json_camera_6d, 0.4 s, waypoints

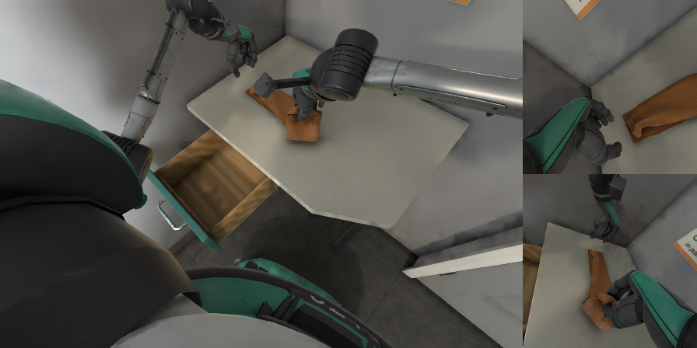R 89 -132 500, 7 45 89, -14 -88 46, 2, tips 17 41 123, 21 59 125, 5 58 125, -13 53 122, -28 55 110. L -48 -296 633, 7 48 88, -66 68 -32, 40, tips 15 -19 124, 21 -74 125, 4 -75 125, -12 -75 121, -28 -77 110. Base. Camera 1261, -7 -48 -88
{"right": {"position": [0.089, -0.132, 0.500], "rotation": [-0.988, 0.154, -0.001, -0.138, -0.879, 0.456], "gripper": 0.002, "thumb": [0.017, 0.041, 0.123], "index": [0.021, 0.059, 0.125], "middle": [0.005, 0.058, 0.125], "ring": [-0.013, 0.053, 0.122], "little": [-0.028, 0.055, 0.110]}, "left": {"position": [-0.048, -0.296, 0.633], "rotation": [0.750, 0.552, -0.364, -0.658, 0.682, -0.319], "gripper": 0.040, "thumb": [0.015, -0.019, 0.124], "index": [0.021, -0.074, 0.125], "middle": [0.004, -0.075, 0.125], "ring": [-0.012, -0.075, 0.121], "little": [-0.028, -0.077, 0.110]}, "base": [0.000, 0.000, 0.000]}

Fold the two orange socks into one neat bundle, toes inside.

{"right": {"position": [0.071, -0.182, 0.542], "rotation": [-0.925, 0.358, -0.127, -0.374, -0.803, 0.464], "gripper": 0.000, "thumb": [0.017, 0.052, 0.118], "index": [0.021, 0.050, 0.122], "middle": [0.005, 0.054, 0.123], "ring": [-0.013, 0.053, 0.122], "little": [-0.028, 0.055, 0.110]}, "left": {"position": [-0.048, -0.296, 0.634], "rotation": [0.750, 0.552, -0.365, -0.658, 0.682, -0.319], "gripper": 0.040, "thumb": [0.015, -0.019, 0.124], "index": [0.021, -0.074, 0.126], "middle": [0.004, -0.074, 0.125], "ring": [-0.012, -0.074, 0.121], "little": [-0.028, -0.077, 0.110]}, "base": [0.000, 0.000, 0.000]}
